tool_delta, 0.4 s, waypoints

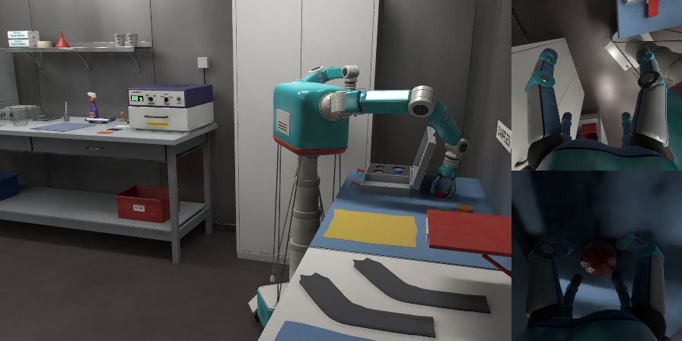R 792 607 1959, -19 98 7, 42 15 -89, 72, tips 0 -43 123, 43 0 123, 0 43 123, -43 0 123. L 496 339 2541, 0 100 1, 27 0 -96, 126, tips 0 73 123, 73 0 123, 0 -73 123, -73 0 123. Base. Camera 628, 0 25 97, 100 1 0

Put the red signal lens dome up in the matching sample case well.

R500500500500500500487t500508500i493500500m500493500r507500500 L500500500 B500500500
